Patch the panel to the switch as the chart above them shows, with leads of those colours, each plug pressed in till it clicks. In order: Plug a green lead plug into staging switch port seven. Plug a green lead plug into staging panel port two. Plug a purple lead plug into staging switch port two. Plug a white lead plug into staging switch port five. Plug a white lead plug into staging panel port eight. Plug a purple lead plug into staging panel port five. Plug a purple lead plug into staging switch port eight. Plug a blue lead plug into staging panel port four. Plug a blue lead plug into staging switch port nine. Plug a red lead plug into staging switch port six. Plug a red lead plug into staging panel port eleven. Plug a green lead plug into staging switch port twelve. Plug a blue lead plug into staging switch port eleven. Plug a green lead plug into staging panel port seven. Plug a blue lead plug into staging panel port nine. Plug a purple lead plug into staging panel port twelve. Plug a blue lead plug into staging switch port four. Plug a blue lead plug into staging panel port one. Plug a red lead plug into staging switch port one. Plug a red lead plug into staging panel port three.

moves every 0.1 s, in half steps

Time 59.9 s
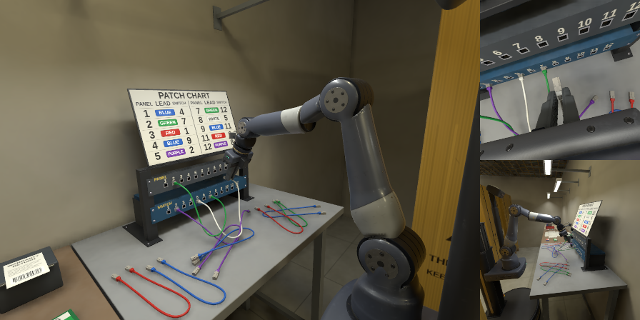C513 R487568479462587532567501575011e562499398

R472482526503486505500
R475488524502490503500
R485492514
hold
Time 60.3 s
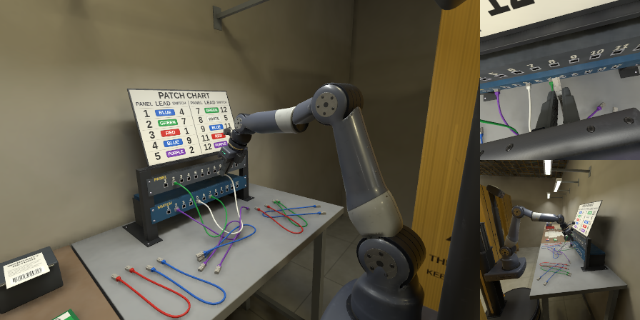C513 R481565484458585531560501580011e559501402

hold
hold
hold
R493498504504500502500
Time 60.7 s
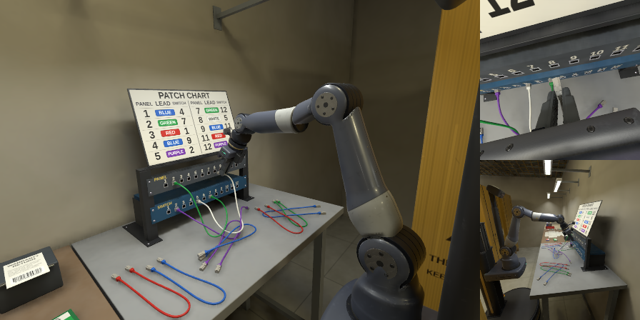C513 R481565484458585531561501580011e559501402

R486496512
R487494513504498502500
R490496511
R491496508500500500500
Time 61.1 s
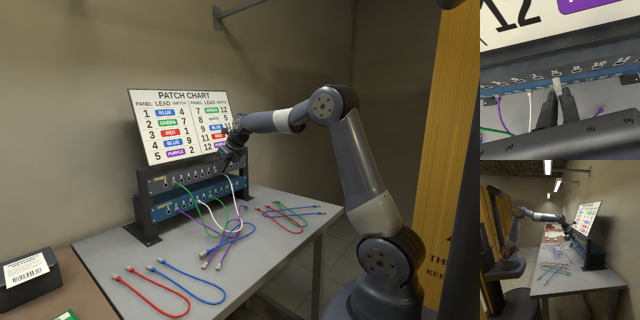C513 R478564486456584533560500580011e557502404

R493498507
R498502504
R499506503
R502506506
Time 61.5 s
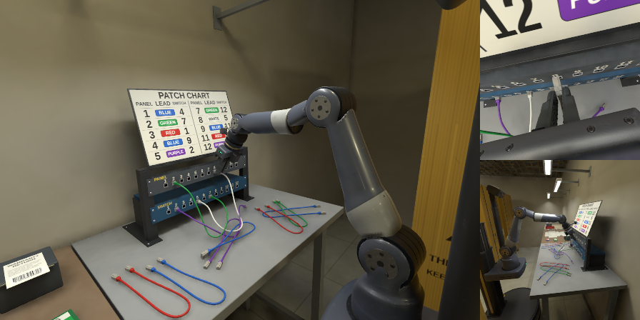C513 R477564487457584532560500580011e556503405

R504500509
R501498509499504498500
R494496506497510495500
R491496504495512492500
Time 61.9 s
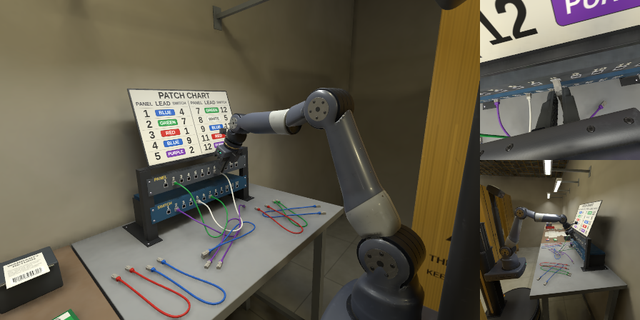C513 R477564488459585532562500578011e555503406

R489494505492512491500
R487496509494508494500
R484498513
R484498513
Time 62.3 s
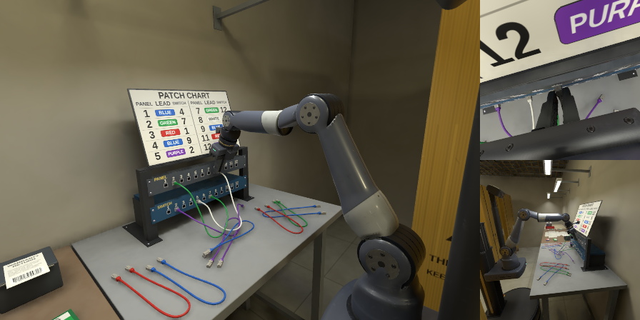C513 R475564489466589530567500574011e551507410

R486498512
R484498513
R486498512
R491498508
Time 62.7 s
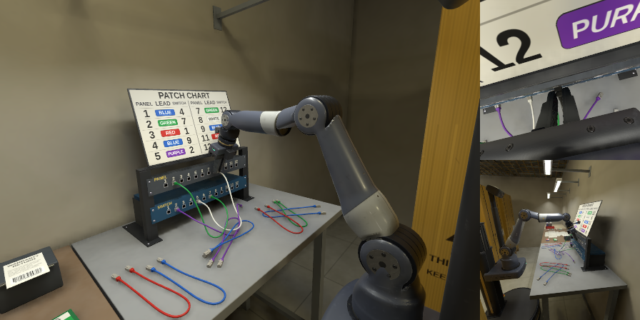C513 R475564489467590529567500574011e550507410

R495498503
R497498502
hold
hold
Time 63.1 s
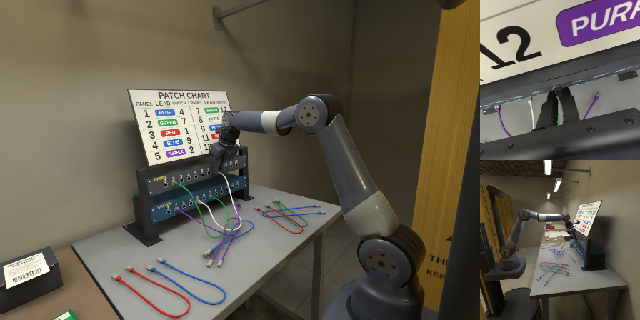C513 R475564489466589530567500574011e551507410

hold
hold
hold
hold
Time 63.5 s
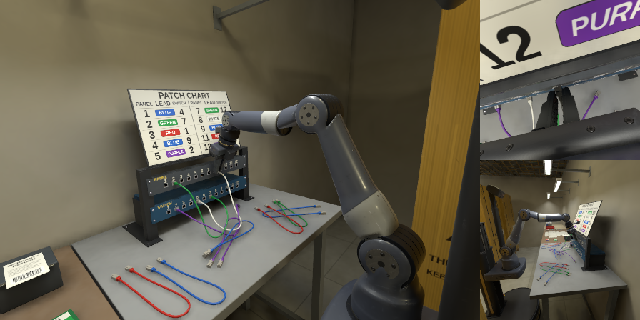C513 R475564489466589530567500574011e551507410

hold
hold
hold
hold
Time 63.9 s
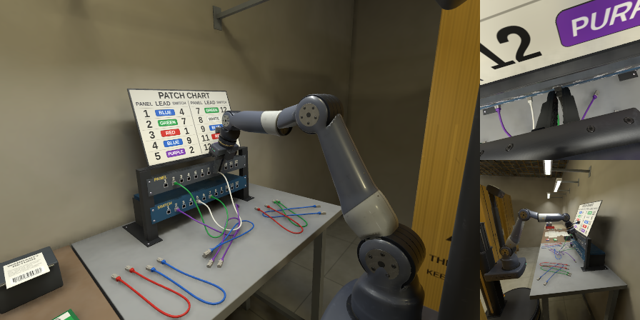C513 R475564489466589530567500574011e551507409

hold
hold
hold
hold
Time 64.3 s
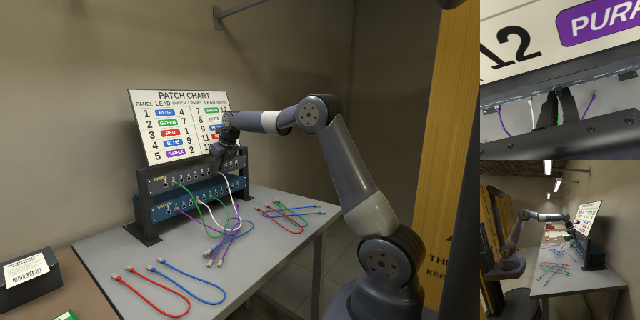C513 R475564489466589531567500574011e551507409

hold
R497498502501500502510
R497498502501500502509
hold
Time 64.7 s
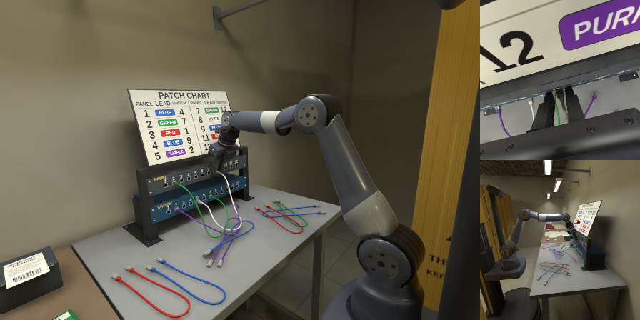C513 R474564490465589531567500574020e550507410

R500500500501500502500
R505492497
R511474491
R521458488497502499500
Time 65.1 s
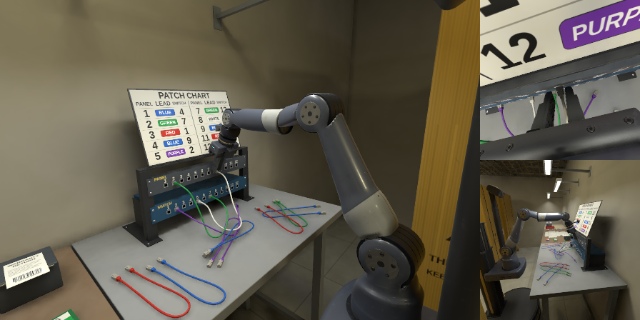C513 R475560489465588531567501574020e551506409

R534454490493510497500
R540464495488520496500
R537482505485526495500
R534498511482528495500
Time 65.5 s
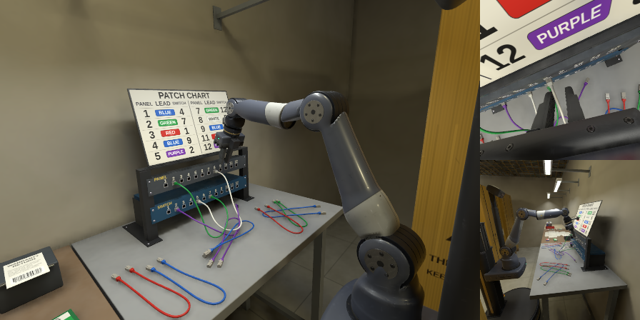C513 R483555489472592527578505562020e553505408

R533504514480530494500
R533504514479530497503
R532504512479530497500
R535504513480530499500
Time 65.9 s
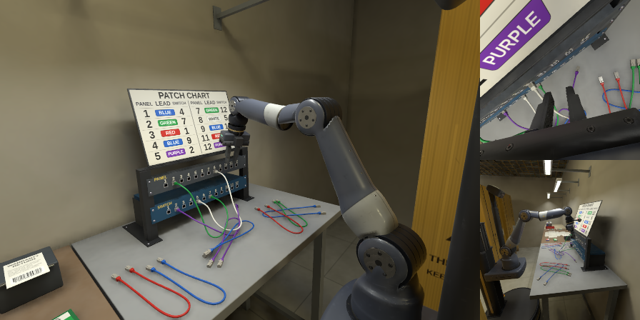C513 R490556492480596517590511542023e552508414

R532504512481530500500
R532504512479528502500
R530508514478528503500
R530518514481528503500
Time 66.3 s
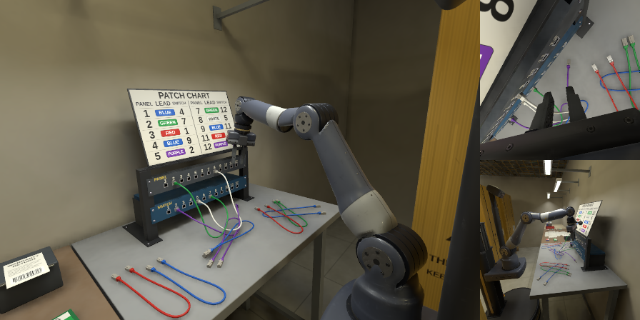C513 R496557495481598506597517519023e552512421

R525540510484524505500
R518560505489516505500
R511576502494508502500
R504582499
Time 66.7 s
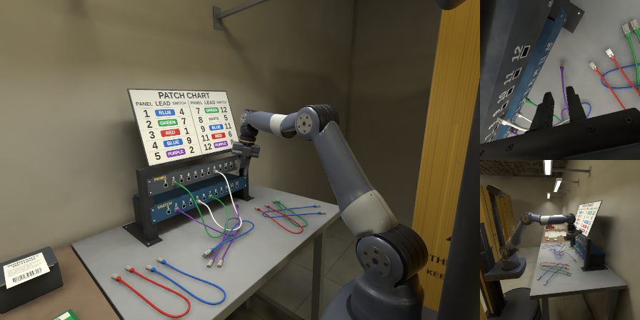C513 R499572496479598501598521507023e554513423

R503586498
R503582498
R501580497
R496570498
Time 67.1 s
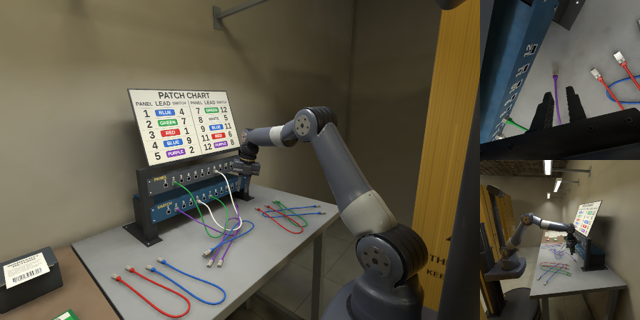C513 R499590496479598501598520507023e553514425

R494556499
R496538498
R499516498
hold
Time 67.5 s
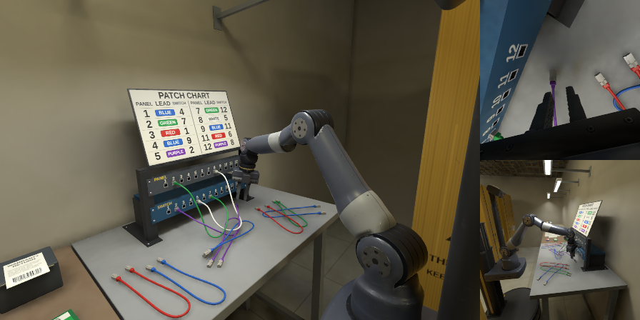C513 R498597496479598501598520507023e552516426

R502498499
hold
R497502499
R487516506501498502500
R483528511501496504500
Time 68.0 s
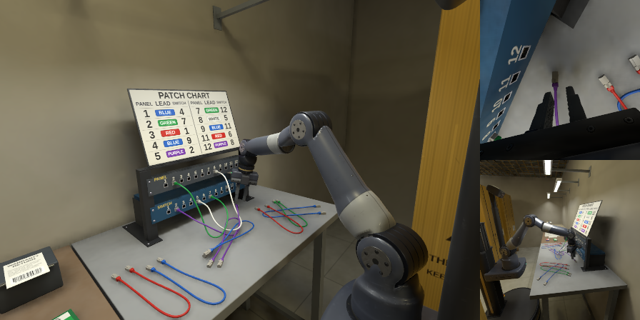C513 R496600497479598501597521508023e551517427

R485530510501498504500
R489524505502498503500
R492524498
R496520498
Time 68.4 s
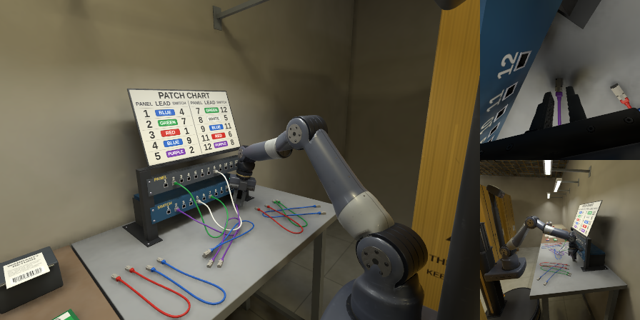C513 R494606498477597502597523510023e549521430

R499510498
hold
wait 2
R502496499500500500478
hold
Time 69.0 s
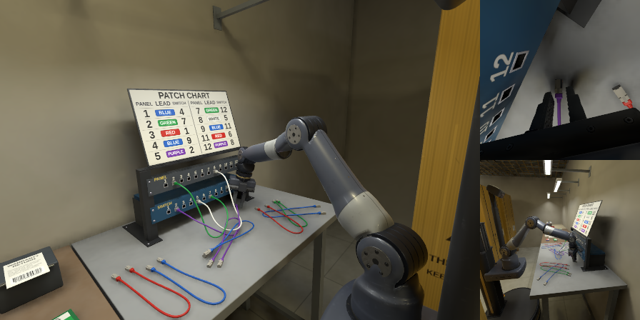C513 R493607498477597502597523510021e548521430

hold
hold
hold
hold
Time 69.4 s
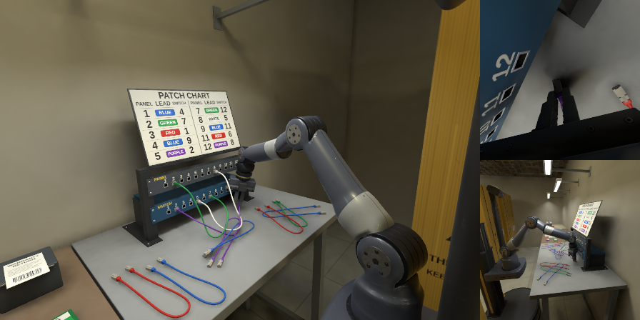C513 R493606498477597502597523510011e548521430

R508484490507500496500
R513466480513498491500
R518446469522494486500
R521434462527492482500
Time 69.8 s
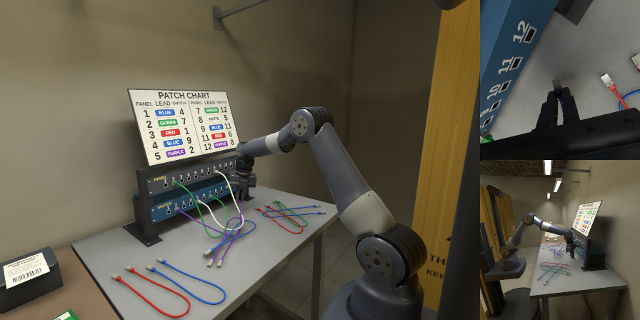C513 R496598494485598513598514515011e550514423

R520428458530488483500
R517426457528486484500
R510426453523482492500
R500426450521476498500
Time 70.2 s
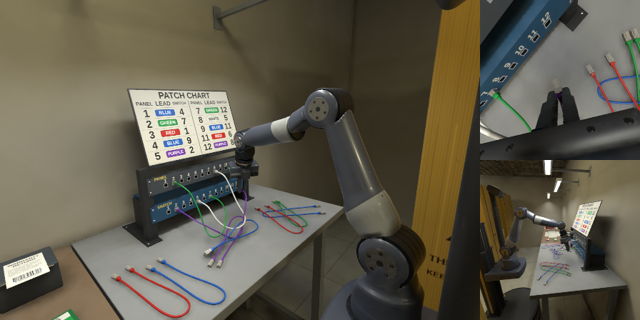C513 R499582484490594531596501528011e556503406

R496426447516472502500
R491428446512470504500
R484432446513470506500
R476438449514468507500
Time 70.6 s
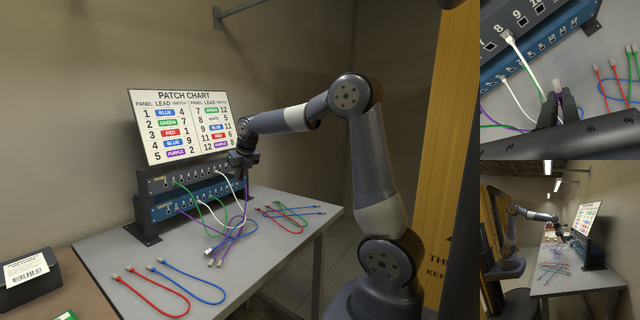C513 R496567472478590539587500549011e565497392

R459456455513466508500
R444472462510466508500
R433486467508466509500
R429494472508468509500
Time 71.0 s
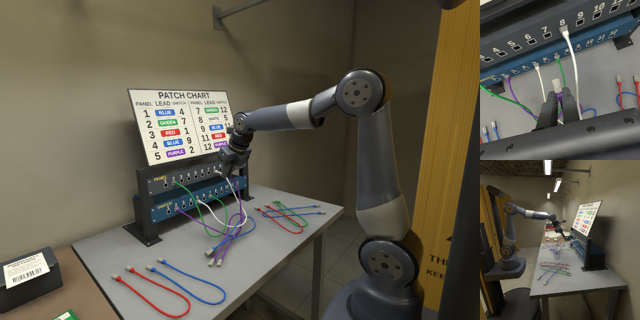C513 R483562464463585538571500570011e567495388

R434500486508476509500
R440506499505482508500
R446512509504488507500
R453514516503494505500
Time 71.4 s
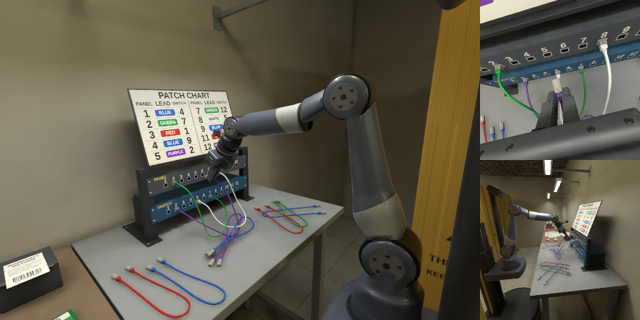C513 R470564464455581537562500578011e562497391

R457514519503496505500
R463512517
R481506510502498503500
hold
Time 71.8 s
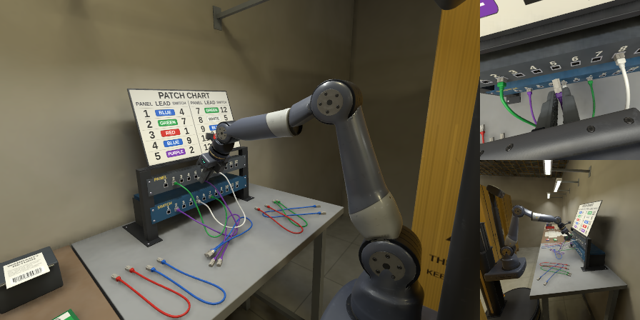C513 R464566467452579537561500579011e556499395

hold
hold
hold
R494496506498502497500
